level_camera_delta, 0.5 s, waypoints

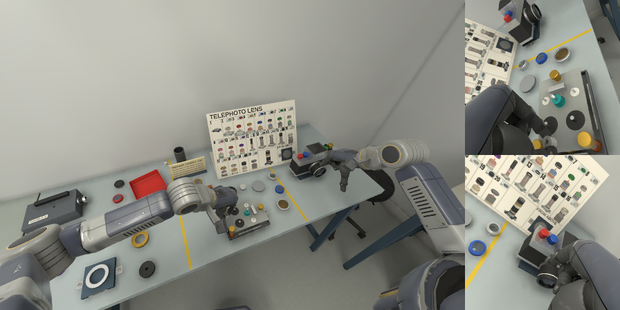R 345 511 411, 0 100 0, -28 0 96, 70, tips 15 -13 123, 15 102 125, 6 43 74, -10 40 66, -21 39 60. L -19 586 305, 0 100 0, -74 -1 -67, 3, tips 15 -32 125, 16 -56 126, 6 -45 63, -11 -42 56, -22 -42 51. Base. Camera 702, 0 71 71, 100 0 0

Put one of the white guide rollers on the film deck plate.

R500500500500500500501t500501501i500503499m500499500r500500501l500500500 L589519509500543499497t501489497i502510497m500500500r500500500l500500500 B500500500
